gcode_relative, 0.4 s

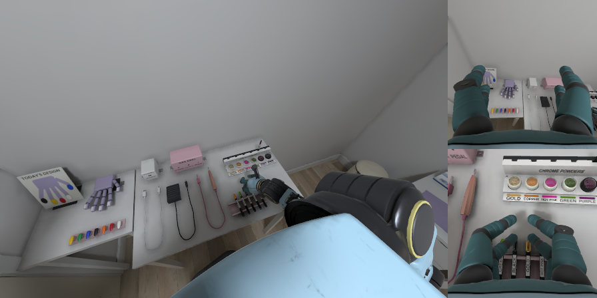R 350 -330 872, 64 -7 -76, -16 -99 -4, 16, tips 19 -16 131, 19 16 131, -19 17 131, -19 -16 131. L 436 317 1331, 88 -31 -37, -27 -95 14, 112, tips 19 66 131, 19 -66 131, -19 -66 131, -19 66 131. Base. Head -33 50. Camera 116 -41 1536, 54 -35 -76, -54 -84 0

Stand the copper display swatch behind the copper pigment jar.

T1 G91 G1 X-31.7 Y61.0 Z-6.0 A0.7 B14.0 C-1.4 S16.4
T2 G91 G1 X0.1 Y0.5 Z-0.1
